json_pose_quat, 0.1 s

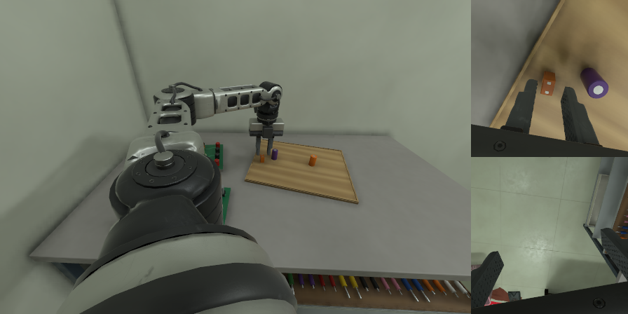R 353 -196 374, 0 0 -100, 0 100 0, 110. L 343 600 53, 0 1 -100, 96 -29 0, 28. Base. Head 72 33. Camera 68 85 407, 26 79 -55, 95 -31 0
{"right": {"position": [0.353, -0.196, 0.374], "rotation": [0.000, 0.000, 1.000, 0.000], "gripper": 0.110}, "left": {"position": [0.343, 0.600, 0.053], "rotation": [0.004, -0.804, -0.594, -0.002], "gripper": 0.028}, "base": [0.000, 0.000, 0.000], "head": [1.256, 0.582]}

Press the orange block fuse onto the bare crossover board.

{"left": {"position": [0.342, 0.599, 0.038], "rotation": [0.003, -0.795, -0.606, -0.003]}}
